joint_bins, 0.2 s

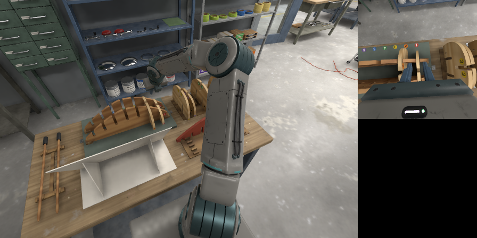R joints 39 46 50 94 -59 35 36, 708 -56 1046, 47 0 -88, 1 -100 0, 28. Torso joints 599. Base. Camera -4 118 1610, 62 -28 -74, -41 -91 0

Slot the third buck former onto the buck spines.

144 138 137 113 140 144 97 64 128 128 128 128
